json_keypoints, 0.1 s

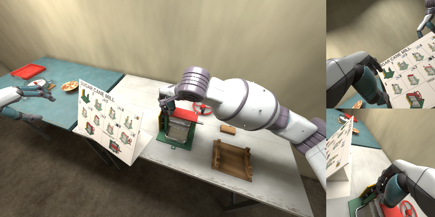R 581 -18 203, 1 3 -100, 92 40 2, 17, tips 15 37 152, 34 74 154, 9 74 154. L 538 500 263, 45 -29 -85, -72 45 -53, 71, tips 21 -12 153, 34 -104 155, 9 -104 154. Base. Head 0 48. Camera 174 0 657, 67 0 -74, 0 -100 0
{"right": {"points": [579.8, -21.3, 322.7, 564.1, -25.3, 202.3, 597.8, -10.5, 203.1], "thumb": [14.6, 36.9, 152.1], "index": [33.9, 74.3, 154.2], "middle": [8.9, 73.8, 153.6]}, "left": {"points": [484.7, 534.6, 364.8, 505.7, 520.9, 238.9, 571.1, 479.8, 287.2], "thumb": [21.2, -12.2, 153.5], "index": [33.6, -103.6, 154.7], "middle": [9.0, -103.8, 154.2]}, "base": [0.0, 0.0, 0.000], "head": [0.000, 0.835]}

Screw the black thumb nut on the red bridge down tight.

{"right": {"points": [582.0, -19.9, 322.1, 572.8, -18.1, 202.0, 593.4, -17.8, 202.2], "thumb": [27.5, 63.4, 143.5], "index": [31.0, 60.8, 149.0], "middle": [7.9, 61.8, 148.6]}, "left": {"points": [485.4, 534.6, 364.5, 506.2, 520.9, 238.5, 571.8, 479.8, 287.0], "thumb": [21.4, -11.7, 153.5], "index": [33.6, -104.1, 154.7], "middle": [9.0, -103.6, 154.2]}, "base": [0.0, 0.1, 0.000]}
